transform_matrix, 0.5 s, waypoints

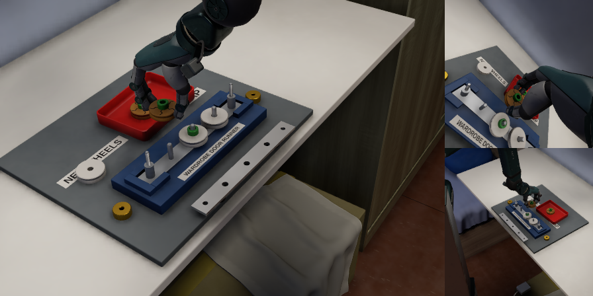R 352 -455 97, 2 -3 -100, 52 -86 3, 39, tips 15 19 124, 24 74 125, 7 73 125. Base. Camera 600 249 639, -34 -68 -65, -88 47 -3
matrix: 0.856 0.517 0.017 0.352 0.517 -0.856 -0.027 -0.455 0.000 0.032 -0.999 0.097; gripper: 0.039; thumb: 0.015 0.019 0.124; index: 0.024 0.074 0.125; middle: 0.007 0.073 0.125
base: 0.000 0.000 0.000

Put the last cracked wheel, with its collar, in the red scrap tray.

matrix: 0.920 0.393 0.013 0.318 0.393 -0.919 -0.029 -0.561 0.000 0.032 -0.999 0.068; gripper: 0.025; thumb: 0.016 0.030 0.123; index: 0.024 0.068 0.124; middle: 0.006 0.069 0.124
